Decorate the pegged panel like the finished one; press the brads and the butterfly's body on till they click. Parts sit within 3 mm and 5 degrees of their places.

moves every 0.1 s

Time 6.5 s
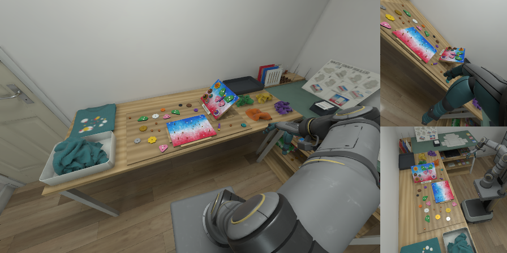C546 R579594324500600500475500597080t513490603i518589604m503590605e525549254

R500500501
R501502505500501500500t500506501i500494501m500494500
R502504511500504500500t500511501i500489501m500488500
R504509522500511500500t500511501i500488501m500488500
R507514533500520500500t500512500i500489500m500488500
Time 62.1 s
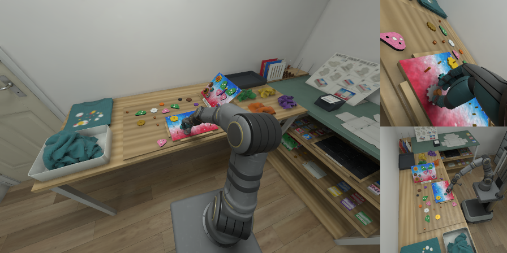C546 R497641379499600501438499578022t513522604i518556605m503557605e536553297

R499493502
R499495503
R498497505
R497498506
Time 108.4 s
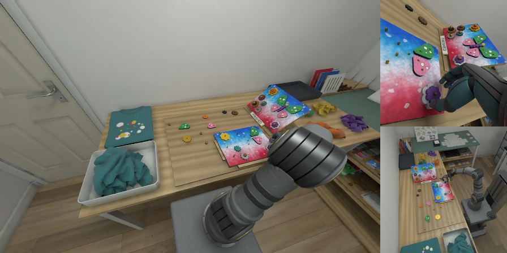C546 R610643348500600500539500592038t512513604i518564605m503564605e551556281

R500498501t500501500
hold
hold
R505499502t500503500i500497500m500497500
R513498505500501500500t500505500i500495500m500495500
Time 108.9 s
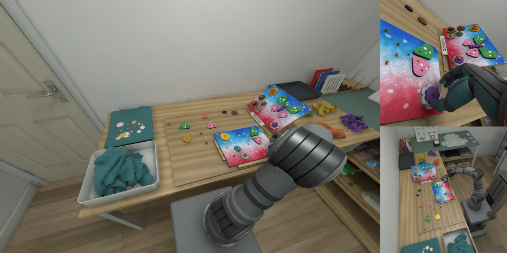C546 R611643349500600500539500592036t513515604i518563605m504564605e551556281

R527494509500502500500t500505500m500495500
R539491513500503500500t500504500i500495500m500495500
R550493517500504500500t500504500m500496500
R556497519500504500500t500504499m500499499
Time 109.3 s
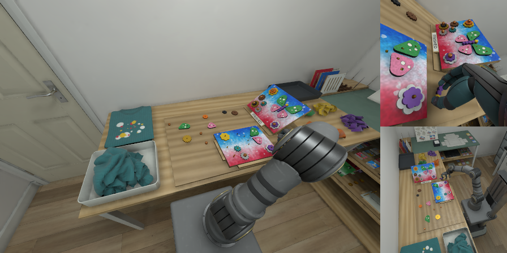C546 R620641352500600500541500591026t513519604i518558605m504558605e558560285

R559503520500504500500t500501500m500499500
R559507519t500503500i500497500m500498500
R556511518500502499500t501509498i499493498m500496499
R551515517500502499500t500500501i500501500m499500500
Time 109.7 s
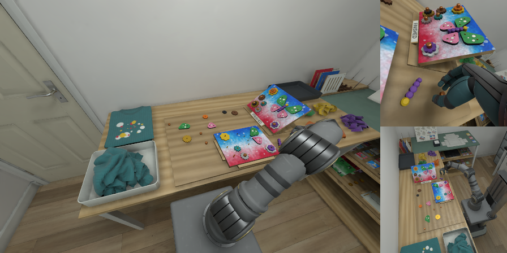C546 R641641358499600500544501590020t513523604i518555605m504556605e571573293

R537517512m500501500
R523517508t499495501m500502501
R510512503t500498500
hold
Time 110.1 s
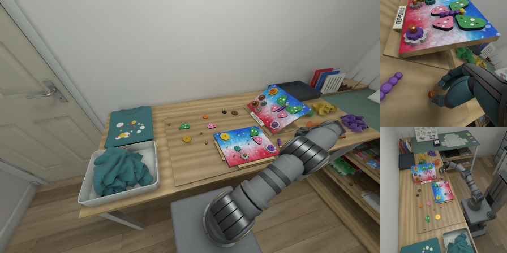C546 R653648362499600500546501589022t513522605i518556605m503557605e579584297

hold
R500500501
hold
hold
R499503501
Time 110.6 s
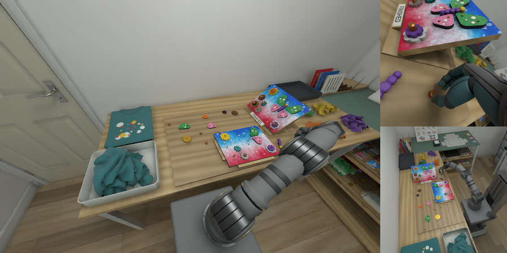C546 R653648362500600500546500589022t513522605i518557605m503557605e579584298

R499507501
R499511501
R499512501
R499511501
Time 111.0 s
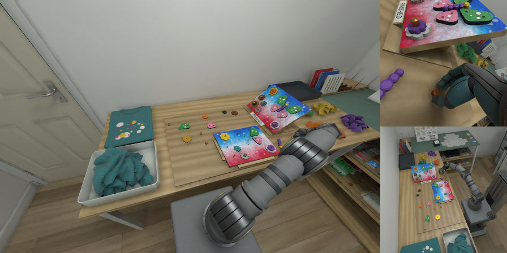C546 R653652362500600500546500589022t513522605i518557605m503557605e579585298

R499510501
R499507501
R499504500
hold
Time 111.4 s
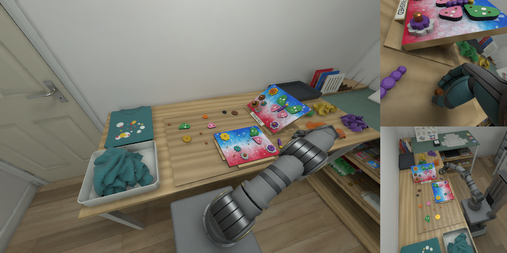C546 R653654362500600500546500589022t513522605i518557605m503557605e580586298

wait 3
Rt500504500i500497500m500497500
R500500501t500506500i500495500m500495500
Ri500495500m500495500
Rt500505500i500495500m500494500
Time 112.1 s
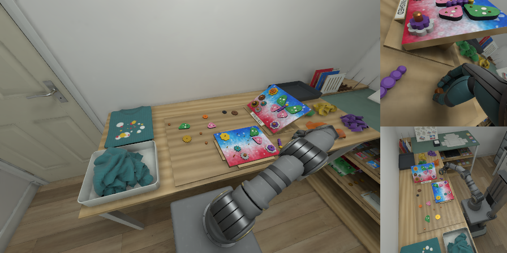C546 R653654362500600500546500589013t513526605i518552605m503553606e580586298

Rt500505500i500495500m500494500
Rt500500499m500496500
Rt500506498i499497499m500499499
Rt501511496i499496498m500498498
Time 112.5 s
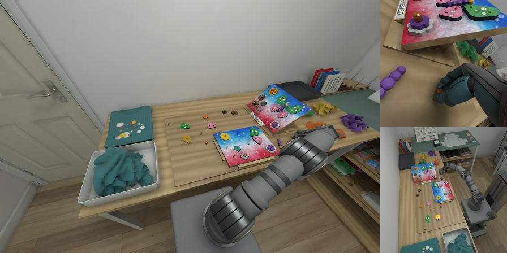C546 R653654362500600500546500589010t513526605i518549606m503549606e580586298

R499499500t501515495i499494497m500497498
R499494500t501513496
R498486500i500492497m501495498
R495473499t500508498i500495498m501496498
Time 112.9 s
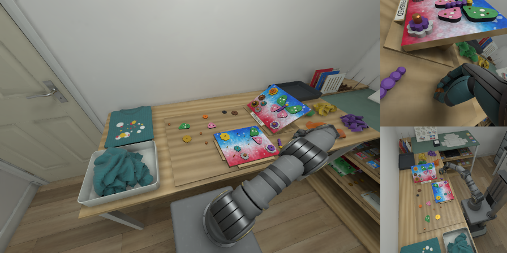C546 R653653362500600500546500589008t513529604i518550605m503550605e579585298

R489463497
R476463492
R461471487i500496499m500497499
R450484484
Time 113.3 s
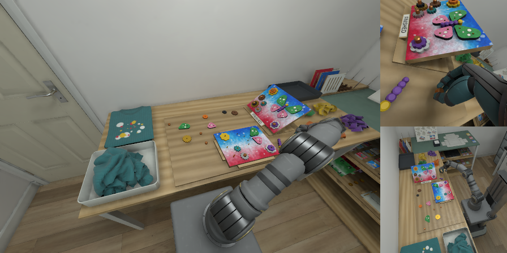C546 R646641360500600500546500589009t513528604i518549605m504550605e573575294

R444494482t501510497i499495499
R442499481t501511497i499494498m500495498
R441501481t501512496i499493498
R443501482
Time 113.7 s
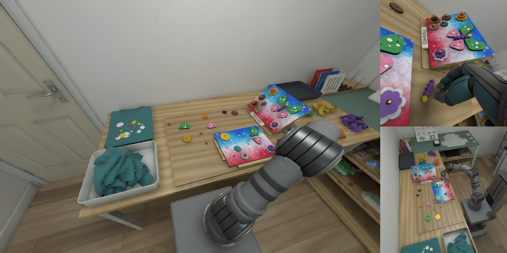C546 R627640354500600500546499589008t513529604i518550605m503550606e559561287

R448502483
R460504487
R474507491
R487506496
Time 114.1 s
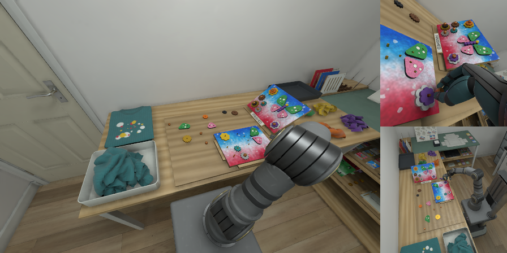C546 R612641349500600500546500589008t513529604i518550605m503550606e549556281

Rt500507498i500495498m501496498
hold
hold
hold
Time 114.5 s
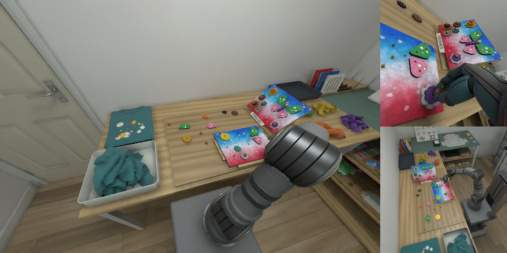C546 R610642348500600500546500589009t513528604i518549605m504550605e548556281

R499501500
R499503500
R498505500
R499505501
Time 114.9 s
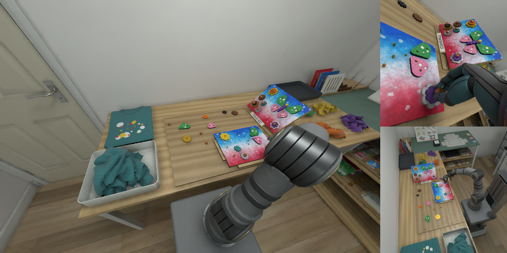C546 R610643348500600500546500589009t513528605i518549605m504550605e549556281

R499505501
R500505501
R500506500
R500506500
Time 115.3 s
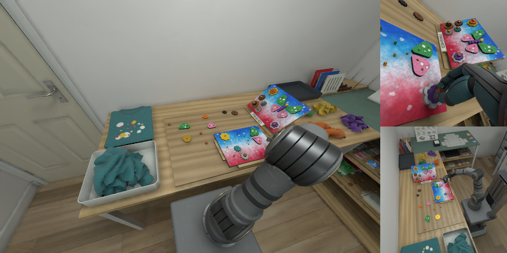C546 R610644348500600500546500589009t513528605i518549605m504550605e549556282

hold
R500503501
hold
hold
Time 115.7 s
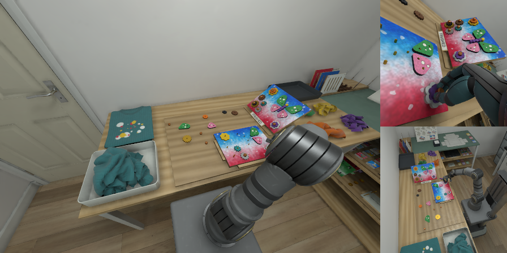C546 R610646348500600500546500589009t512528604i518549605m504551605e550556282

hold
Rt500504499i500498500m500498500
R499499500t501500500i500500501m500499500
R499498500t500499500i500501500m500501500
